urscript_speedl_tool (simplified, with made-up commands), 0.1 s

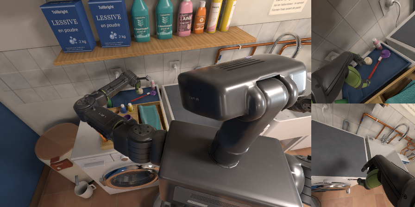R 526 575 472, -17 98 5, 25 -1 97, 13, tips 15 27 125, 15 67 126, 6 44 74, -9 40 66, -21 39 60. L -155 662 788, -1 100 5, 1 5 -100, 49, tips 15 -15 124, 23 -79 126, 6 -78 126, -10 -40 66, -21 -39 60. Base. Camera 788, -3 72 70, 100 5 0

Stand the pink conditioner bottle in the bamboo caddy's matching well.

right: speedl(in_tool([0.000, 0.000, 0.000, 0.00, 0.00, 0.00]), a=5)
right: rq_move(222)
right: set_thumb([0.000, 0.000, 0.000])
right: set_index([0.000, 0.000, 0.000])
right: set_middle([0.000, 0.000, 0.000])
right: set_ring([0.000, 0.000, 0.000])
right: set_little([0.000, 0.000, 0.000])
left: speedl(in_tool([0.111, -0.133, 0.009, 0.05, -0.03, 0.08]), a=5)
left: rq_move(126)
left: set_thumb([0.000, 0.000, 0.000])
left: set_index([0.000, 0.000, 0.000])
left: set_middle([0.000, 0.000, 0.000])
left: set_ring([0.000, 0.000, 0.000])
left: set_little([0.000, 0.000, 0.000])
set_base([0.000, 0.000, 0.00])
